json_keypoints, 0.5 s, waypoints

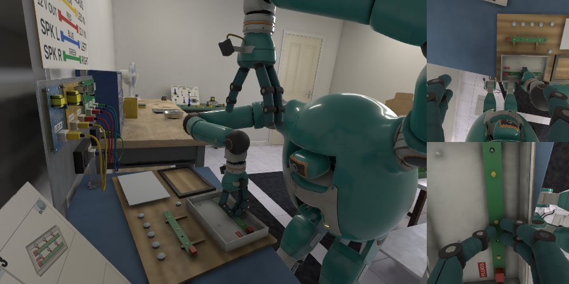R 348 -94 34, -6 -1 -100, -100 -3 6, 5, tips 0 -11 146, 12 11 147, -12 11 147. L 437 44 381, 0 0 -100, 0 -100 0, 126, tips 0 75 145, 12 -74 147, -12 -74 147. Base. Camera 732 414 445, -48 -83 -28, -87 48 7
{"right": {"points": [354.3, -92.1, 153.7, 359.9, -93.4, 33.2, 335.3, -94.1, 34.6], "thumb": [0.0, -10.7, 145.7], "index": [11.5, 11.0, 146.9], "middle": [-11.5, 11.0, 147.0]}, "left": {"points": [437.4, 44.4, 501.2, 437.4, -28.6, 381.2, 437.4, 117.5, 381.2], "thumb": [0.0, 75.1, 145.4], "index": [11.5, -74.0, 146.6], "middle": [-11.5, -74.0, 146.6]}, "base": [0.0, 0.0, 0.000]}

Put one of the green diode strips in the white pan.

{"right": {"points": [354.4, -92.1, 150.8, 357.6, -93.5, 30.4, 337.7, -94.1, 31.5], "thumb": [0.0, -5.2, 143.2], "index": [11.5, 6.6, 144.9], "middle": [-11.5, 6.5, 145.0]}, "left": {"points": [437.4, 44.5, 501.2, 437.4, -28.6, 381.2, 437.4, 117.5, 381.2]}}
